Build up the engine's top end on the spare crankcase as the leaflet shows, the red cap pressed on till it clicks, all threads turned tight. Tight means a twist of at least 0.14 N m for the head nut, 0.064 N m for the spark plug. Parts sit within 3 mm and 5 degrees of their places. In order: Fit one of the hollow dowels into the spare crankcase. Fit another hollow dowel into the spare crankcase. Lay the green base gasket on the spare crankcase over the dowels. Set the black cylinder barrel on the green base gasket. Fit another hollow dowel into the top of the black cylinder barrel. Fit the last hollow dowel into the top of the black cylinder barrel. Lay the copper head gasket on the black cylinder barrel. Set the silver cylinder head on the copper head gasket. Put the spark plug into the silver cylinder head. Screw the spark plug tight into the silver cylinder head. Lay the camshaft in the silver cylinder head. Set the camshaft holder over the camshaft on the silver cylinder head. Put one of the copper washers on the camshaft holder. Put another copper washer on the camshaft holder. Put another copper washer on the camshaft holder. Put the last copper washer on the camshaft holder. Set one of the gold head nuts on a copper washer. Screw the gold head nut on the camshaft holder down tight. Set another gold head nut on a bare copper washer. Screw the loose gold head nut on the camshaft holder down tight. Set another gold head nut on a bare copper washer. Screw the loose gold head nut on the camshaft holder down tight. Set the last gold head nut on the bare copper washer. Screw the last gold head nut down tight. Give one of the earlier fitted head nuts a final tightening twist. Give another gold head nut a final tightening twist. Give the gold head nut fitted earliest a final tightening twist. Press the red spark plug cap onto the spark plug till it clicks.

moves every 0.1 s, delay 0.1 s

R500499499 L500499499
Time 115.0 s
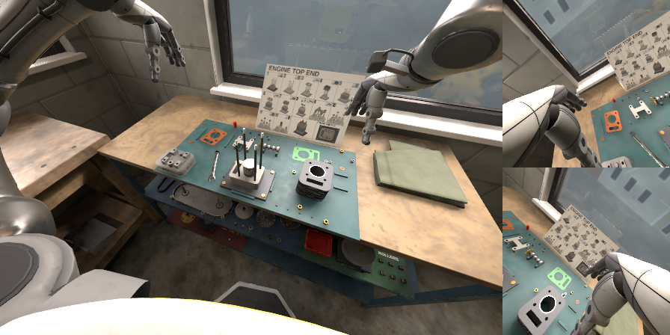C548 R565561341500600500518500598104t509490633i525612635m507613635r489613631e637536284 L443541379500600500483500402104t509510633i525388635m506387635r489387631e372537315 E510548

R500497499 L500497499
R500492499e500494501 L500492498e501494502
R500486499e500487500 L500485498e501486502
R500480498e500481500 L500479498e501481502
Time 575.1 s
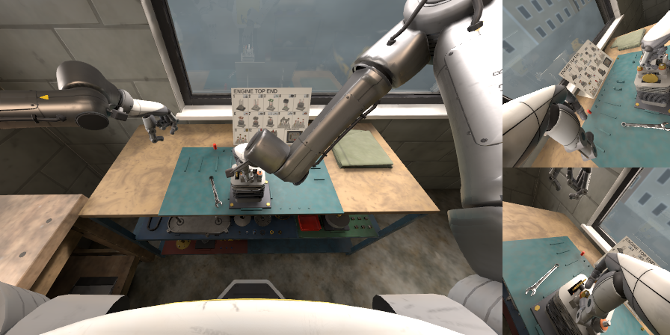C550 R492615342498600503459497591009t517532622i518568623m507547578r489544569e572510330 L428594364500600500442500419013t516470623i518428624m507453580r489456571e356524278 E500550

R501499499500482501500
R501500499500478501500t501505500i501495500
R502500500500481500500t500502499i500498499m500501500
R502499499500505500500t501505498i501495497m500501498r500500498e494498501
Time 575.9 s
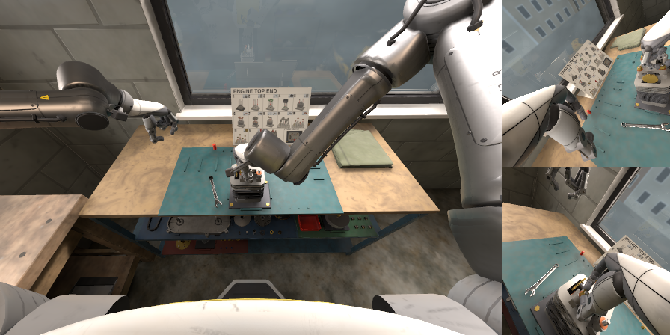C550 R492616342497600503477497597001t517537622i519562623m506547576r489544569e564509330 L427594364500600500442500419013t516470623i518428624m507453580r489456571e355524278 E500550

R499499498501548499500t501508497m500500497r500500497
R499499498501548498500t501508497m500500497r500501497e451501498
R499499498500542498500t501506498i501496498r500500498
R499498499500510499500t500502500i500499500m500500501r500500501
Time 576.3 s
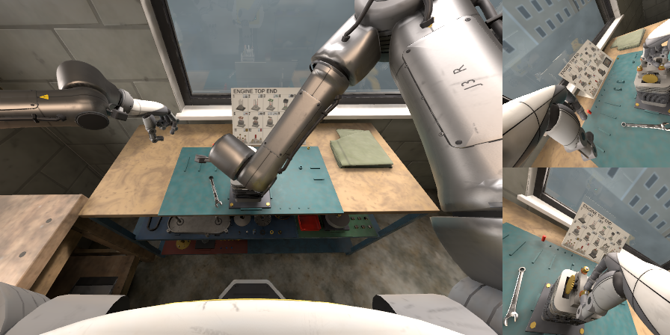C550 R492615342500600503544497590001t518538622i519562623m507547573r489544565e546509330 L427593364500600500442500419013t516470623i518428624m507453580r489456571e355524279 E500550

R500499499501474499500t500499500i500499500e517497501
R503499499501456499500i500500499
R503499499500453500500t500498500i500500499e544500502
R502499499499452501500i500501499
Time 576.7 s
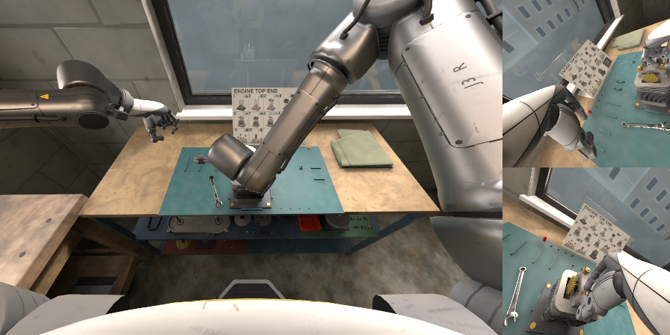C550 R492615342500600504510496599003t517536622i519564623m507547574r489544566e558508330 L428593364500600500442500419013t516470623i518428624m507453580r489456571e356524279 E500550

R502500499500452501500t500501500i500500501m500500506r500499505e553506498
R503500499500453501500t500504499i500497500m500500505r500499504
R502499500500459501500t501508498i501494498m500501500r500501500
R502499500500491501500t501508498i501493497m500500496r500500497e512502499
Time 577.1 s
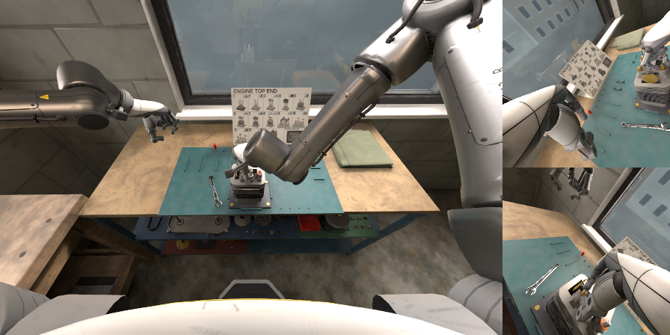C550 R491615342499600503445497583002t517536622i519563623m507546579r489543570e577510329 L427593364500600500442500419013t516470623i518428624m507453580r489456571e355524278 E500550

R501499499499526501500t500508498r500500497
R500499499499544501500t500507498i501494498m500500497r500500497e459498506
R500499499500547500500t500507498m500500497r500501497
R500499498501548500500t500508498m500500497e448497502
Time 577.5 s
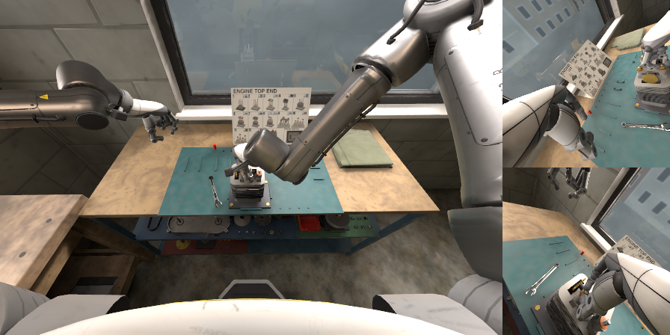C550 R492616342498600502477497597001t517537622i519562623m507547574r489544566e564510331 L427594364500600500442500419013t516470623i518428624m507453580r489456571e355524278 E500550

R501499498501548499500t501508497m500500497r500501497
R500499498501548499500e451501498
R500499498500542499500t500505498i500496498m500500498
R500499499500510499500t500502500i500498500m500500501r500500501
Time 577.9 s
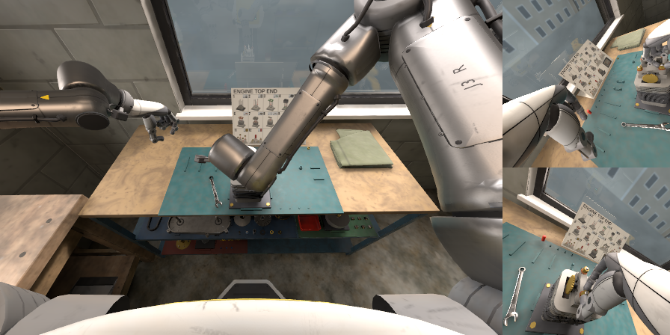C550 R492616342500600503544497590000t518538622i519562623m507547570r489545563e546510330 L428594364500600500442500419013t516470623i518428624m507453580r489456571e356524279 E500550

R501499499500474499500t500499500i501500500e516498500
R502499499500456499500i501500499
R503499499500453500500t500499500i500500499e544501501
R502500499500452501500t500499500i500501499
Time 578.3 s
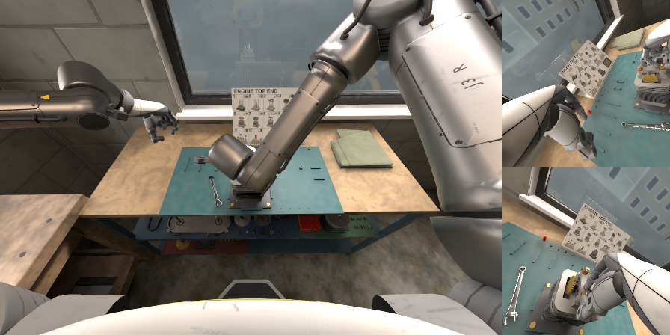C550 R492615342500600503510497599003t517536622i520564623m507547571r489545564e558509330 L428594364500600500442500419013t516470623i518428624m507453580r489456571e356524279 E500550

R502500499500452501500t500501500i499500500m500500509r500498508e553506498
R502500500500452501500t500505499i500497499m500500508r500498506
R502499500500459501500t501508498i501494498m500501503r500500502
R502499500499491501500t501508497i501493497m500500496r500500497e512503499
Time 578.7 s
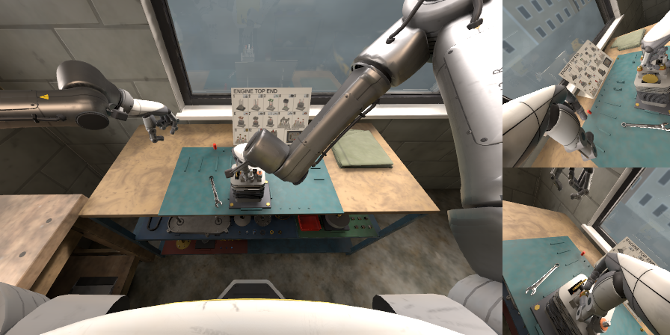C550 R491616342499600503444497583002t517537622i519563623m507546578r489543570e577511329 L428593364500600500442500419013t516470623i518428624m507453580r489456571e355524278 E500550

R501499499499526502500t501508497m500500496e479498504
R500499499500544501500t501507498i501493498m500500497r500500497
R500499499500548500500t500507498m500500497r500501497e451497504
R500499499501548499500t500507498m500500497
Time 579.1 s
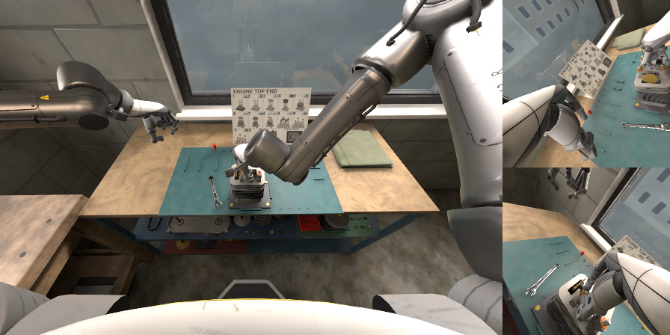C550 R492616342498600503477497597001t518537622i519562623m507547574r489544566e564510331 L427594364500600500442500419013t516470623i518428624m507453580r489456571e355524278 E500550

R501499498501548499500t501508497m500500497r500501497e448498499
R501499498500548499500t501507498i501495498m500500497r500501497
R500499498500541499500t500505498i500496498r500500498
R500499498500509499500t500502499i500499499m500500501r500500501e488500499
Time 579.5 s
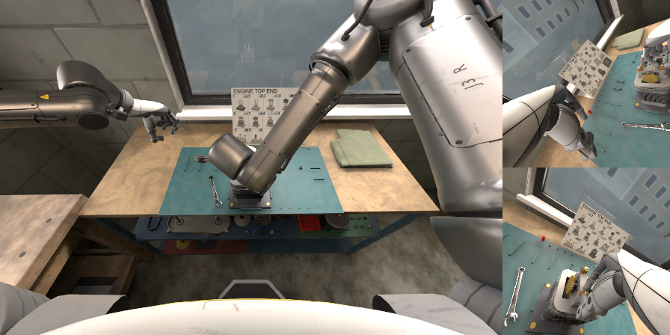C550 R492615342500600503544497590001t517537622i519562623m507547570r489545562e547510330 L428593364500600500442500419013t516470623i518428624m507453580r489456571e356524279 E500550

R501499499500474499500t500499500i500500499r500499502
R502499499501456500500i501500500
R502499499500453500500t500499500e544501502
R502500499500453500500t500499500i500501500
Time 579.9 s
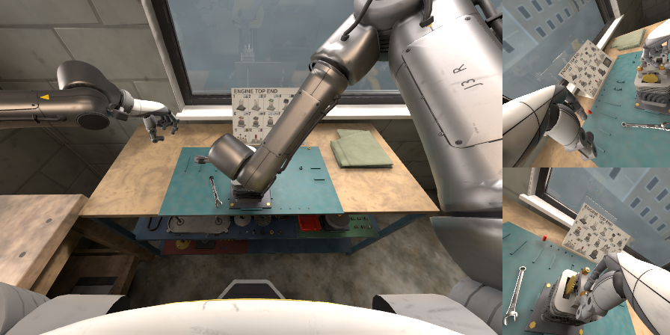C550 R492615342500600504510496599003t517536622i519564623m507547571r489544563e558509331 L428594364500600500442500419013t516470623i518428624m507453580r489456571e356524279 E500550

R501500499500452501500t500501500i499499500m500500509r500499508e554505498
R502500500500452501500t501505499i500497499m500500508r500499507
R503499500499458501500t501508498i501493498m500501503r500500502e542505493
R503499500499491501500t501508498i501493497m500500496r500500497
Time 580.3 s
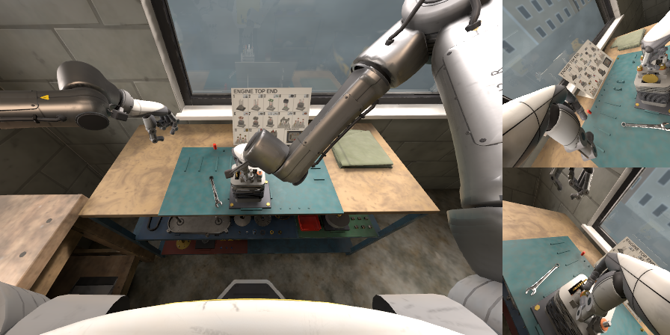C550 R491616342499600503445497583002t517537622i519563623m507547578r489543570e577510329 L428594364500600500442500419013t516470623i518428624m507453580r489456571e355524278 E500550

R501499499500526502500t501508498i501493497m500500497e481501505
R500499499500544501500t501507498m500500497r500500497
R500499499500547500500t500507498m500500497r500501497e451497504
R500499499500548500500t501507498
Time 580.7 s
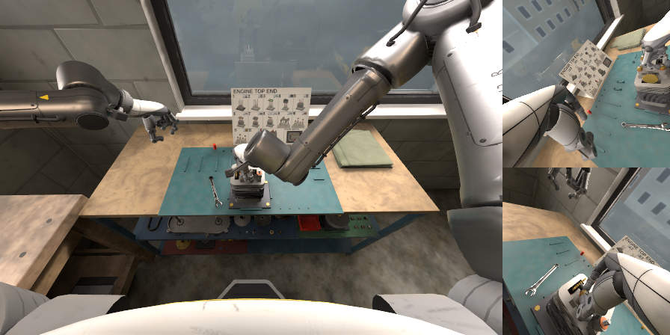C550 R492616342498600502477497597001t518538622i519562623m507547574r489543566e564510331 L427594364500600500442500419013t516470623i518428624m507453580r489456571e355524278 E500550

R501499498501548499500t501506498i501495498m500500497r500501497e449498500
R501499498501548499500t500506498m500500497r500501497
R500499498500541499500t500504499i500497499m500500498r500500498e460502497
R500499499500509499500t500501499i500499499m500500501r500500501
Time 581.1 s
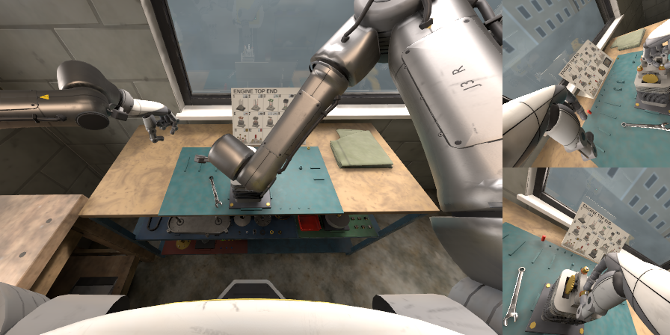C550 R492616342500600503544497590001t518538622i519562624m507547570r489545562e547510330 L428594364500600500442500419013t516470623i518428624m507453580r489456571e356524279 E500550

R501499499500474499500t500499500i500500499m500500502r500499502
R502499499500457500500i500500499
R503499499500453500500t500499500e544501501
R502500499500452500500t500499500i500501500
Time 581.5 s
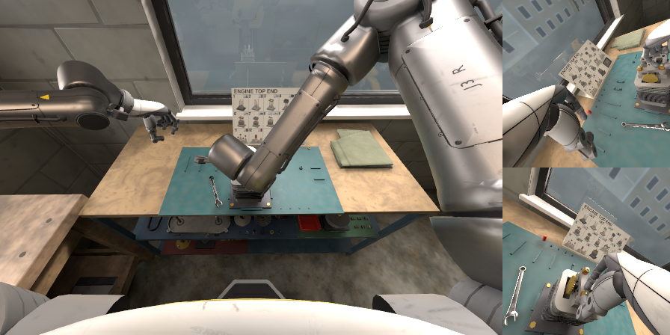C550 R492615342500600503510497599003t517536622i519564623m507547572r489544563e558510331 L428594364500600500442500419013t516470623i518428624m507453580r489456571e356524279 E500550

R501499499500455501500t500497500i500503500e549504498
R502499499500471501500t499496500i500504500
hold
Rt500499500m500500504r500500503
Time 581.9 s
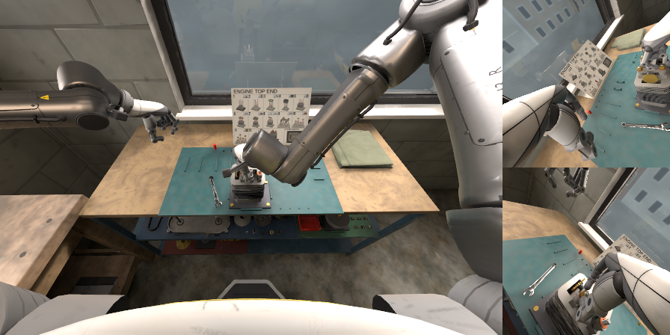C550 R492616342499600503460497592008t517533622i519567623m507547572r489544563e571510330 L427594364500600500442500419013t516470623i518428624m507453580r489456571e355524278 E500550

R500499499500500501500m500500506r500500505
Ri499501500m500500506r500500506
Rm499500504r500500505
R501499499500499500500t501502500i500499500m499500503
